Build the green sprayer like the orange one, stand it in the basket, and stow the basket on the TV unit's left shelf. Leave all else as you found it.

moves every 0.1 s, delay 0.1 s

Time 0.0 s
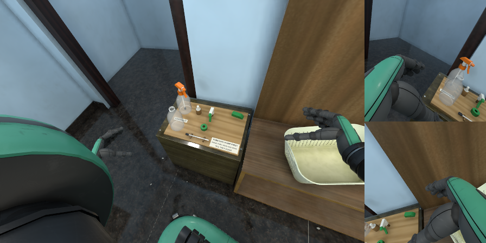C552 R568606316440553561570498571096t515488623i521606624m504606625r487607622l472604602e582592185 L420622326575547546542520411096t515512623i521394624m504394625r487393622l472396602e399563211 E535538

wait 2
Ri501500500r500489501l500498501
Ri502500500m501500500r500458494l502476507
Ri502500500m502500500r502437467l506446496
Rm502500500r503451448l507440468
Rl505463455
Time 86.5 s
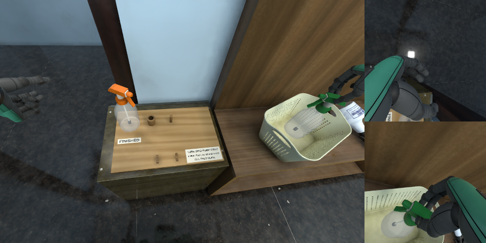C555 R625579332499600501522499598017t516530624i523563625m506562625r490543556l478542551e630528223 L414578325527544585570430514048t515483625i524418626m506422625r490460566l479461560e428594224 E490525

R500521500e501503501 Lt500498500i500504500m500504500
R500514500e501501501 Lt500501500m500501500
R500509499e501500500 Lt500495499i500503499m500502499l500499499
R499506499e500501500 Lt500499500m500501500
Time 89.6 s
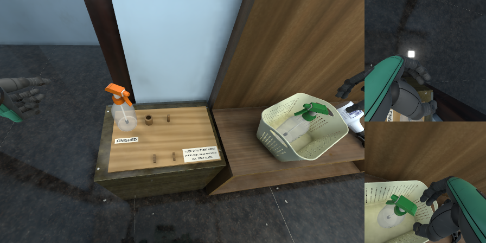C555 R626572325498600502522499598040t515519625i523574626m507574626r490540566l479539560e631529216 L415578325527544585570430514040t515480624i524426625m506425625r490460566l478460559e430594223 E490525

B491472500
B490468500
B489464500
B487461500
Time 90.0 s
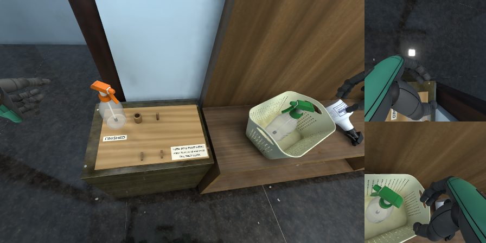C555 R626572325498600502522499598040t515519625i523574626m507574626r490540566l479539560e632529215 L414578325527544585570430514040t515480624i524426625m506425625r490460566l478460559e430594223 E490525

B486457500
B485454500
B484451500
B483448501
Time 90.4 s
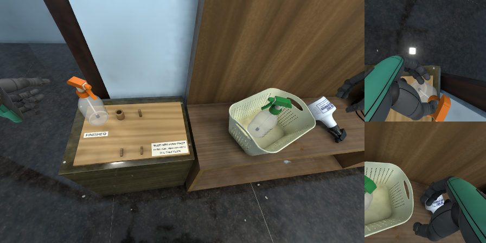C555 R626572325498600502522499598040t515519625i523574626m507574626r490540566l479539560e633529215 L414578325527544585570430514040t515480624i523426625m506425625r490460566l478460559e431594223 E490525

B482446501
B482444500
B482443500
B481441500
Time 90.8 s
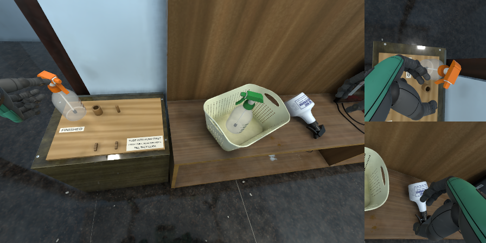C555 R626572325498600502522499598040t515519625i523574626m507574626r490540566l479539560e633529215 L414578325527544585570430514040t515480624i524426625m506425625r490460566l478460559e431594223 E490525

B480441500
B480440500
B481440500
B481440500
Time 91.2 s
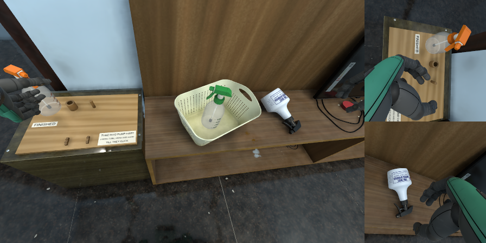C555 R626572325498600502522499598040t515519625i523574626m507574626r490540566l479539560e633529215 L414578325527544585570430514040t515480624i524426625m506425625r490460566l478460559e432594223 E490525

B481441500
B481442500
B482444500
B482446500
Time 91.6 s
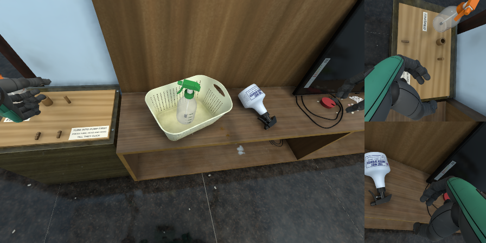C555 R625572325498600502522499598040t515519625i523574626m507574626r490540566l479539560e633529215 L414578325527544585570430514040t515480624i523426625m506425625r490460566l478460559e431594223 E490525

B483448500
B484450500
B485453500
B486457500
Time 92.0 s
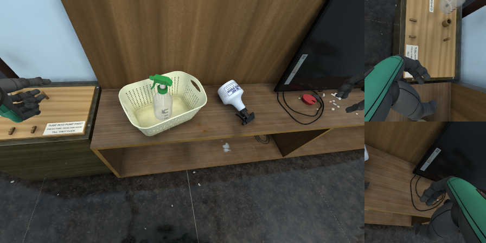C555 R625572325498600502522499598040t515519625i523574626m507574626r490540566l479539560e632529215 L414578325527544585570430514040t515480624i523426625m506425625r490460566l478460559e431594223 E490525

B487460500
B488464501
B489467501
B491472500
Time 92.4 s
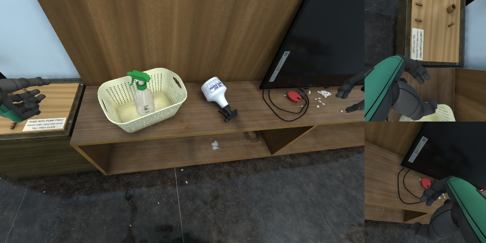C555 R625572325498600502522499598040t515519625i523574626m507574626r490540566l479539560e631529215 L414578325527545585570430514040t515480624i523426625m506425625r490460566l478460559e430594223 E490525

B492476500
B494481500
B495485500
B497490500
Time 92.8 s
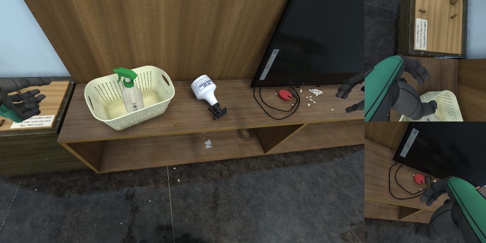C555 R625572325498600502522499598040t515519625i523574626m507574626r490540566l479539560e630529216 L414578325527544585570430514040t515480624i523426625m506425625r490460566l478460559e429594223 E490525

B498494500
hold
hold
hold
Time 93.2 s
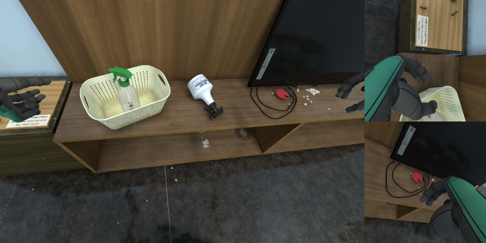C555 R625572325498600502522499598040t515519625i523574626m507574626r490540566l479539560e630529216 L414578325527544585570430514040t515480624i523426625m506425625r490460566l478460559e428594223 E490525

R481502507499503505500t500504499i500498499m500498499 L497497495t500499500
R462504514498507509500t501509499i500495499m500496499r500500498l500500498 L495494490t501493499i500502500m500503499r500499499
R452505518497508511500t501504500i500499500m500498500r500500499l500500499 L493493487t500498500i500501500m500502500r500499500
R451505519497509512500t501508499i500496500m500496499r500500498l500500499 L494493487t500496500i500501500m500502500
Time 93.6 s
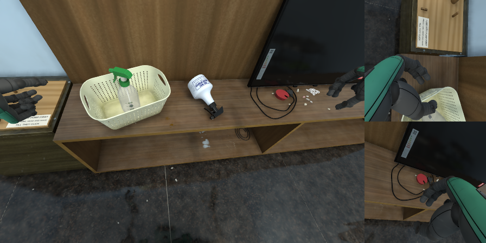C555 R615573329490599500528503596032t515524624i523571625m507571625r490540565l479539559e630528223 L413577322527545585570430514035t515477624i523427625m506427625r490460565l478460559e427594222 E490525

R451505518497509512500t500496500i501502500m500501500r500500501l500500501 L499495491t500490498i500505499m500505499r500500498l501500498
R451505518497509512500 L504500498t500502500i500501500m500500501r500500501l501501501
R450505518497509512500 L508505505m500499501
R450506518497509512500 L510507510i500498501
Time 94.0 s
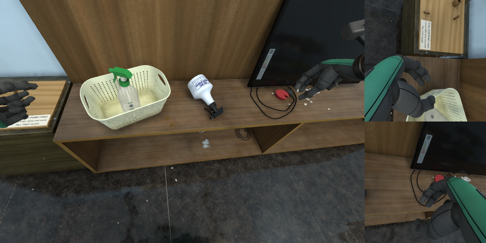C555 R592575337472596498539513591034t515522624i524572625m507572625r490540566l479539559e628526237 L413576320527545585570430514030t515474624i523429625m506429625r490460565l479461559e428595221 E490525

R451506518497509512500 L511508513e495498503
R451505518498509512500 L511508514e488496502
R450505518498508512500e486496532 L510509513e493497503
R450506518497508512500 L510509512
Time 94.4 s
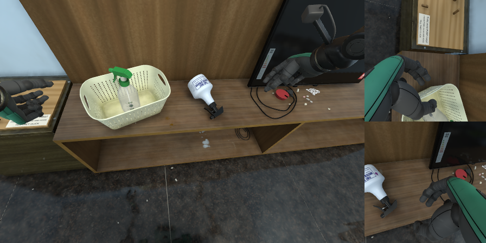C555 R570578345455589499547525585036t515521624i524572625m507572625r490540566l479539560e622525252 L418579325527545585570430515036t515478624i524428625m506428625r490459566l479461560e426594222 E490525

R451505518497509512500 L510509513
R451506517498509513500 L510509512
R451506518498509512500 L510509511
R450506518497509512500e476502529 L508509510
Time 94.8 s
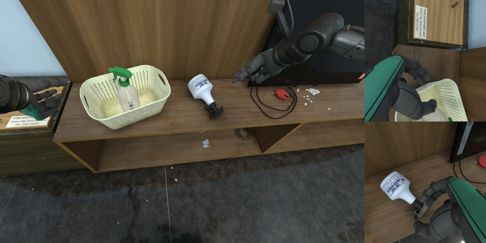C555 R548580353439579502552538577036t515521624i524572625m507572625r490540566l479539560e614526266 L422583331527545585570430514036t515479624i524428625m506428625r490459566l479461560e428594225 E490525

R450506517497509512500e474502528 L507509508
R450505517498509512500e473504526 L505508506
R450506517498509512500e471507525 L504509504
R450506517497509512500e468509524 L502508503
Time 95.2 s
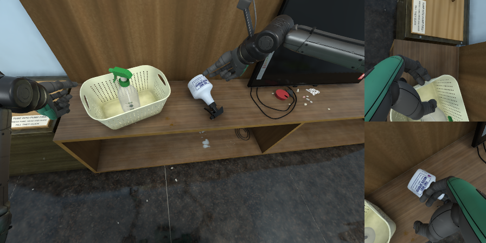C555 R528582360428569507553549569036t515521624i524573625m507572625r490540566l479539560e605527275 L425587334527545585570430515036t515479624i524428625m506428625r490459566l479461560e429594225 E490525

R450506517497509512500e466509522 L501508501499500499500
R450506517498509512500e465510520 L500507500
R453509516498509512500e464512517 L500504499500500500500
R457512515497508511500e465513513
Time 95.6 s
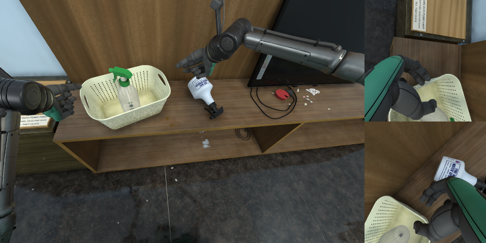C555 R503585369417554515551563558036t515521624i524573625m507572625r490540566l479539560e586532286 L425591335528545585569429515036t515479624i524428625m506428625r490459566l479461560e430594224 E490525

R470514511498506508500
R484518505499504505500
R495512502
hold
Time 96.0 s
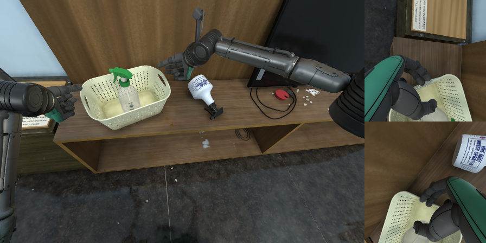C555 R492592373413545520549570552036t515521624i524573625m507572625r490540566l479539560e578538289 L425591335528545585569429515036t515479624i524428625m506428625r490459566l479461560e430594224 E490525

R501499500
hold
hold
hold
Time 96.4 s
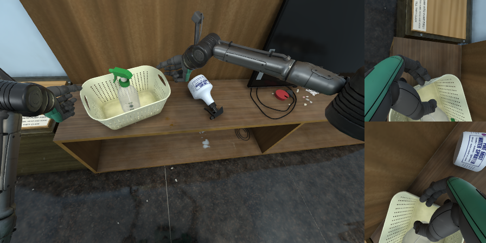C555 R492592373413545520549570552036t515521624i524573625m507572625r490540566l479539560e578538289 L425591335528545585569429515036t515479624i524428625m506428625r490459566l479461560e430594224 E490525

hold
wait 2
R501507502t500504500i500496500m500496500 L500508503t500495500i500505500m500505500
R502516504 L500516506
R501520505500500499500t500504500i500496500m500496500 L500520507i500505500m500505500e494500498
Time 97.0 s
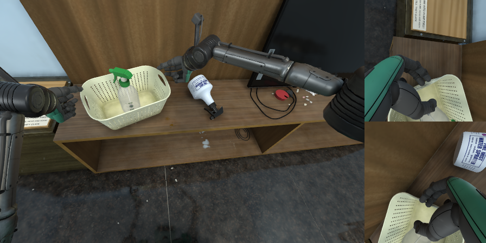C555 R492596374413545520549570552030t515524624i524570625m507569625r490540566l479539560e577539289 L425595336528545585569429515029t515475624i524431626m506432626r490459566l479461560e431595224 E490525

R500518505t500503500i500497500m500497500 L499518507t500498500i500502500r500500499l500500499e492499498
R498517503t500505500i499498500r500500499 L497514505t500492498i500505499m500504498r500500498l500499498e496500499
R497517502t501514497i499494499m500501502r500500497l500500498 L498512504t499500500i500501500m500501500r500501500l500499500e500501499
R498510504t502522493i498489497m499491497l501500497 L498510503t500501500m500499500r500500501l500500501e500500499
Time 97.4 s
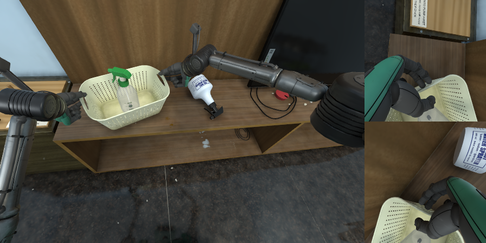C555 R492603376414546520549570552019t516531623i523566625m507565624r490540565l479539559e573542289 L425601338528545585569429515019t515470623i524436625m506436624r490460565l479461559e429594223 E490525

R499506503t499496501i500501501m500502501r500500501l500500501 L499508502t500503501
R499505501t498489503l500500502 L499505501i500499500
Rt498485504
Rt500495501
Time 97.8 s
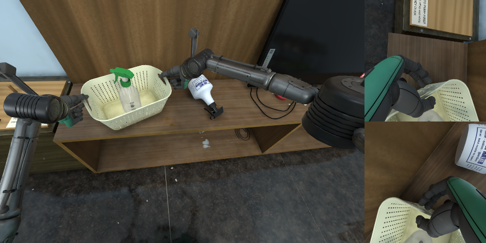C555 R491605377414546520549569552023t515528624i523566626m507566625r490540566l478539560e571544289 L424604339528545585569429515024t515473624i524434625m506434625r490460566l479461560e429594223 E490525

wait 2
Rt500501500
Rt500507500i500494500m500495500 Lt500495500i500505500m500504500
Rt500506500
Rt500506500i500494500m500495500 Li500505500m500504500
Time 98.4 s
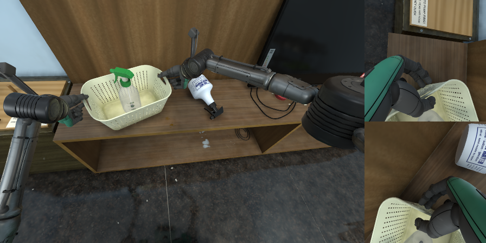C555 R491605377414546521549569552018t515530625i523563626m507564625r490540566l478539560e571544289 L424604339528545585569429515020t515471624i524436625m506436625r490460566l479461560e429594223 E490525

Rt500505500i500494500m500495500 Lt500501500i500505500m500505500
Rt500505500i500494500m500495500 Lt500502500i500505500
Rt500505500i500493500m500495500 Li500505500m500505500
Rt500505500i500498500m500494500 Li500506500m500505500
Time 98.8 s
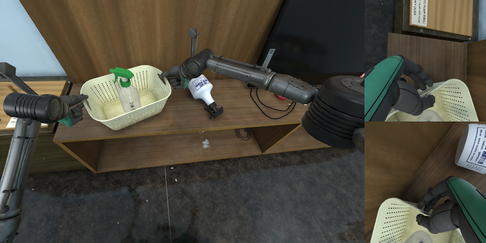C555 R491605377414546521549569552005t515537625i524556626m507557625r490540566l478539560e571544289 L424604339528545585569429515014t515471624i524443626m506441625r490460566l479461560e429594223 E490525

Rt500501500i500499499m500494500 Li500506500m500505500
Rt500505498i499494498m500499499 Lm500505500
Rt501513495i498489497m499497497r500500498l501500498 Lt500497500i500502499m500501500
Rt502520492i497487495m499493495r500500497 Lt501491498i499504498m500502498r500500499l500500499
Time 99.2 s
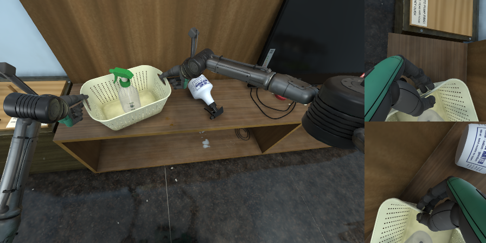C555 R491605377414546521549569552001t515538625i524555626m507553625r490540566l478539560e571544289 L424604339528545585569429515008t515471624i524449626m506447625r490460566l479461560e429594223 E490525

Rt502521491i497486494l501500497 Lt501484496i498507497m500505497r500500497l500500497
Rr500500497 Lt502479493i497510496m499509496l501500497
Rr500500497l501500497 Lr500500497
R501495499r500500497 L500496500t502480493i497510496r500500497l501499497
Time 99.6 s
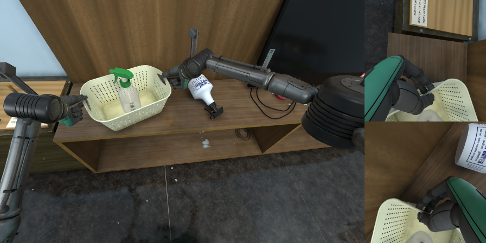C555 R491605377414546521550569552000t515540624i525554626m506551624r490540562l479539556e571544289 L424604339527545585569429515001t515466624i523451625m506450624r490460564l479461557e429594223 E490525

R502489498 L500489499
R507485489500502500500r500500497l500500498 L503484494500503500500t502484495i498509497m500505497r500500497l500500498
R517486471500505500500e537485492 L508485486500506500500t503487496i499507497m500505497r500500497l500500498
R521489462501506501500e543486488 L511490481501507499500l500500498
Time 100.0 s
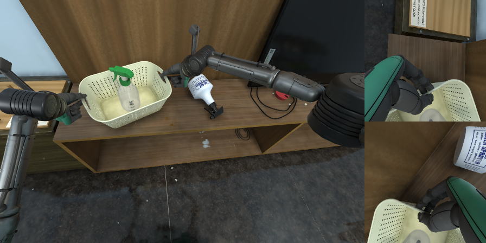C555 R493601373415547523552569551000t515540624i525553626m506552624r491540559l479539553e579540288 L425600338529545584570430514001t514466624i522451625m506450624r491460560l479460554e428594222 E490525

R519494465500506501500t503520492r499501498l500501499 L510494483501507499500t503485495r499499497l500499498
R516499470499505501500 L508499486500507500500t503483495i499508497m500506497
R515501473500504500500 L507500487500506500500t503481494m500507496l500499499
R514500473500504500500t504520492i495487495r500502499l500501499 L508499486500506500500t503481493i497509496m499508495r500499499l500499499
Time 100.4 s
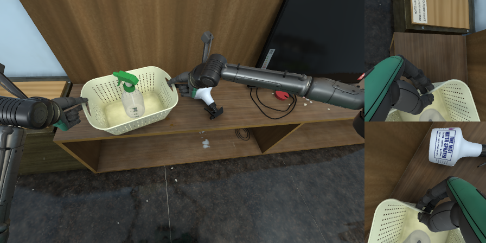C555 R501599359417546532556569546000t515540624i525553626m506552624r490541557l479540552e592538282 L430598331538545581571429506001t514466624i524451625m506450624r490459557l479459552e427596216 E490525

R514499472500505501500e522509484 L508499486500506500500m499508495
R514499472500505501500e522516481 L508500487500506499500i497509496r500498499
R514500473500504501500e520518480 L508500487500506499500
R514499473500504501500e518516480 L508499487500506500500
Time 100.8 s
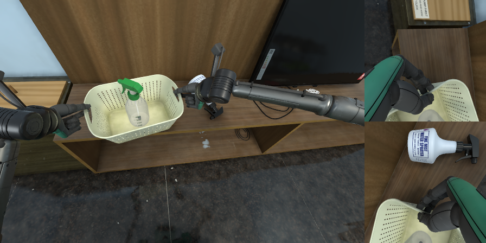C555 R507599348420546539560569541000t515540624i524554626m506552624r490542556l478541551e601544275 L434598325544545578571429501001t514466624i523451625m506450624r490458556l478458551e426596210 E490525

R514499473500505501500e517515480 L508499487501506500500
R513500473500505500500e515517478 L508499487501505499500e494500487
R513500473499504500500e514523475 L508499487500505500500
R515499469499505501500e514528467 L511499484500506500500
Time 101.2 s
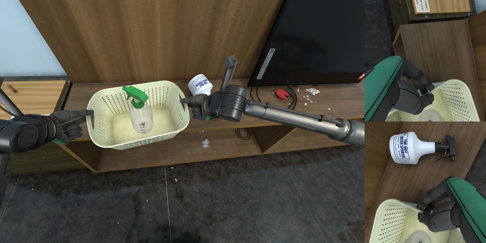C555 R513599336424546545563569536000t514540624i523553626m506552624r490542556l478541551e608552266 L438598319550545574571429495001t515466624i523452625m506450624r490457556l478458551e424596205 E490525

R519500461500506501500e515530458 L514500479500508499500
R522499457501506501500e516525453 L517499475501507499500
R524500458e520512453 L519500468501504500500
R524505461i497486494m499495498l500501500e520499456 L520504464
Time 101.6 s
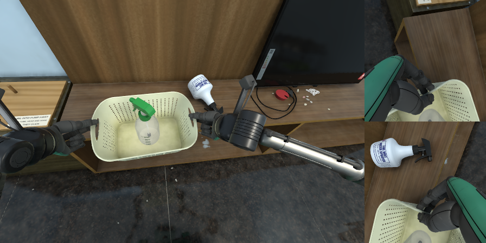C555 R520599322427546551566569531000t514540624i523553626m506552624r490542556l478541551e612561252 L444598311556544570570429489001t515467624i523452625m506450624r490457556l478458551e424596199 E490525

R521515466e517497458 L518514465
R515526471e510503460 L513525470
R509537480e499515462 L507537478
R505543487e490524462 L502543485
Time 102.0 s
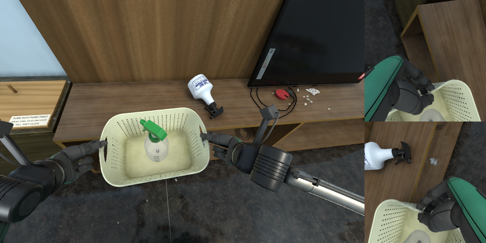C555 R529607306428546551566569531000t514539624i524553626m505551624r490543556l478542551e618565230 L453606296557544569570430488001t514467624i523452625m506450624r490457556l478458551e427592178 E490525

R503546489e483528461 L500545488
R502546490t506521491e479527459 L500545489
R502546491e474526460 L499546490t504480493
R502547492500500500500e470524462 L499546492
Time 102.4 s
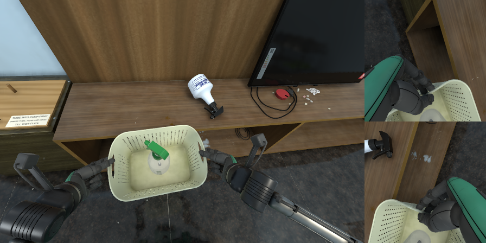C555 R530626302427546551566569531000t514539624i524553626m505551624r490543556l478542551e609577212 L454625291557544569570429488001t514467624i523452625m506450624r490457556l478458551e430589170 E490525

R501548495e466523466 L498547494
R501547497e466520474 L498546496
R501547498 L498547497
R500547499 L498547498
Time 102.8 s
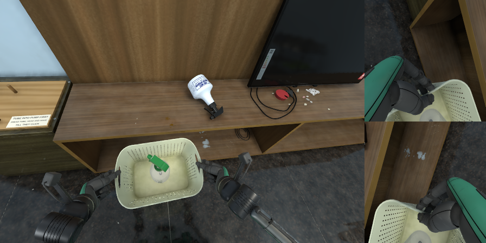C555 R530646299428546551566569531000t514539624i524552626m505551624r490543556l478542551e596586201 L454645289557544569570429488001t514467624i523452625m506450624r490457556l478458551e433590171 E490525

R500547499 L497546498
R500547499e475513499 L497546498
R499547499 L497546498
R499546499 L497547498499501500500e502507518
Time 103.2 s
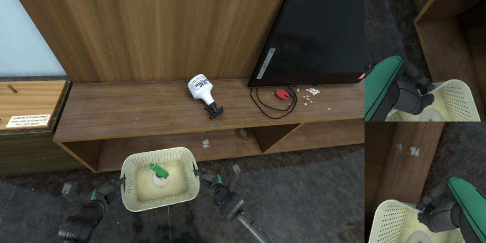C555 R530666299428546552566569531000t514539624i524552626m505551624r490543556l478542551e585591201 L454665289557544570570429488001t514467624i523452625m506450624r490457556l478458551e437593176 E490525

R500546499 L498547498e502508521
R499546500 L498546498e505508523
R499545500 L498545497e506508525
R499540500 L498541498e506507526
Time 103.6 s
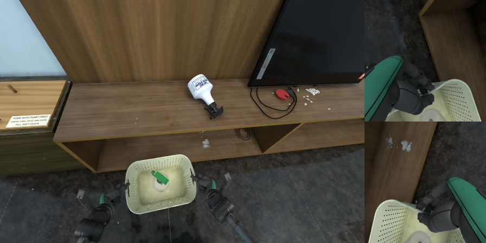C555 R530686298428546552566568531000t514539624i524552626m505551624r490543556l478542551e574596207 L454685288557544569570429488001t514467624i523452625m506450624r490457556l478458551e439597186 E490525

R499532500i496486494m500496498 L498532498e505505523
R499521500 L498521499e503503518
R498510500 L498510499e500501510
L498503499
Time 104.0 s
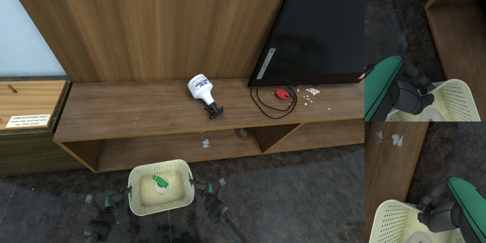C555 R531699298428546552566568531000t514539624i523553626m505551624r490543556l478542551e567598211 L454697288557544569570429488001t515467624i523452625m506450624r490457556l478458551e442599193 E490525

R498499502
hold
hold
B503500500
B508501500
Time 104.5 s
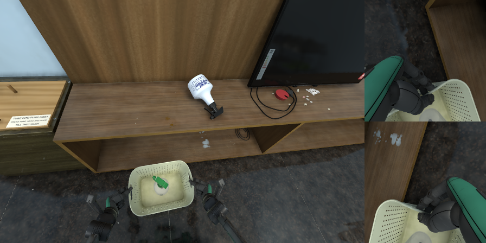C555 R531699298428546552566568531000t514539624i523553626m505551624r490543556l478542551e567598212 L454698288557545569570429488001t515467624i523452625m506450624r490457556l478458551e442599194 E490525

B514502500
B519502500
B524503500
B528504500
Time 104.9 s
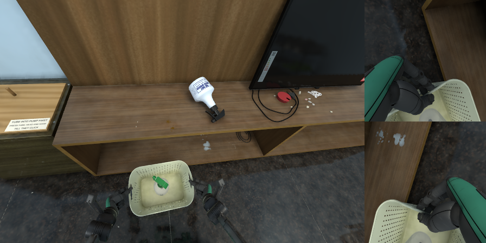C555 R531699298428547552566568531000t514539624i523553626m505551624r490543556l478542551e566598213 L454698288557545569570429488001t515467624i523452625m506450624r490457556l478458551e441599195 E490525

B532504500
B535504500
B538504500
B540505500
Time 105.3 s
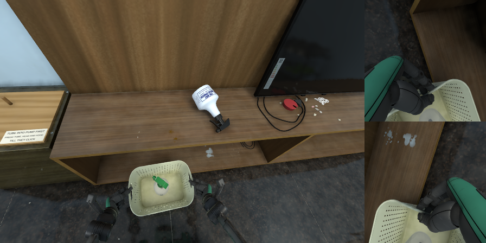C555 R531699298428547552566568530000t514539624i523553626m505551624r490543556l478542551e566598214 L454698288557545569570429488001t515467624i523452625m506450624r490457556l478458551e441599196 E490525

B541505500
B542506500
B542506500
Lt505479493 B542505500
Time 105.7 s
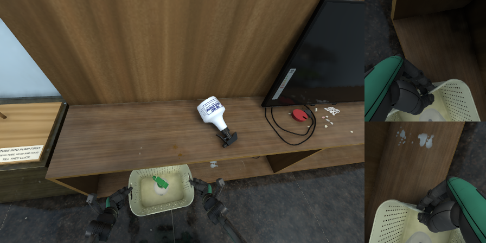C555 R531699298428546552566568530000t514539624i523553626m505551624r490543556l478542551e566598214 L454698288557545569570429488001t515467624i523452625m506450624r490457556l478458551e441599196 E490525

B541505500
B539505500
R498499501500499501500 B537504499
B534504500
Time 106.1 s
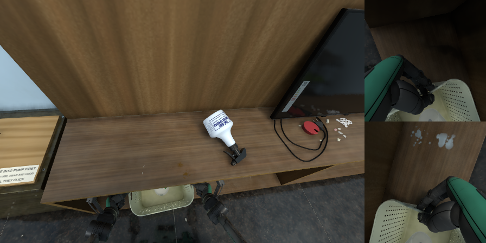C555 R531699298428547552566568530000t514539624i523553626m505551624r490543556l478542551e566598213 L454698288557545569570429488001t515467624i523452625m506450624r490457556l478458551e441599195 E490525

Ri497485493m500497498 B530504500
B526503500
B521503500
Ri494485493 B516502500
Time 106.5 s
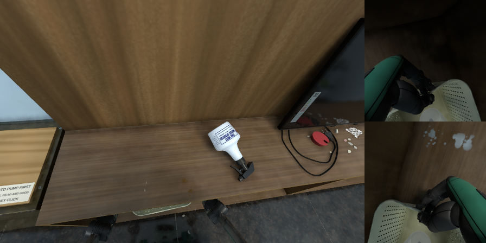C555 R531699298428547552566568530000t515539624i526552625m506551624r490543556l478542551e567598213 L454698288557545569570429488001t515467624i523452625m506450624r490457556l478458551e442599194 E490525

B512501500
B507501500
hold
hold
